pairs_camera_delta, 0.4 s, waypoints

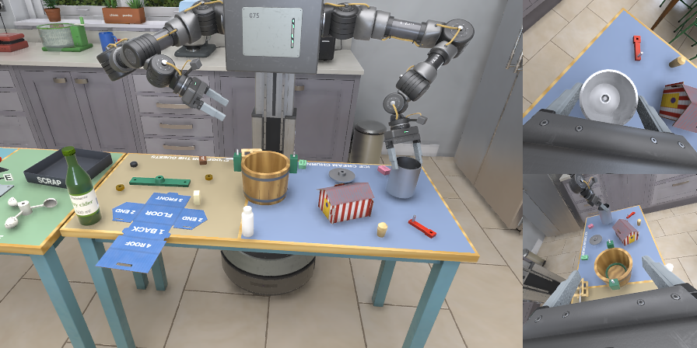R -121 -203 1057, 83 47 30, 0 54 -84, 110. L 502 -37 1173, 19 98 1, -93 19 -32, 94. Base. Camera 702, 1 -85 -52

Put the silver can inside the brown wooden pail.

R: position x=-1 y=+0 z=+0 | L: position x=-49 y=-47 z=-108 rotation rx=-0.2 ry=+15.7 rz=+9.3 grip=-10 | base forward=+0 left=+0 turn_left=+0.0
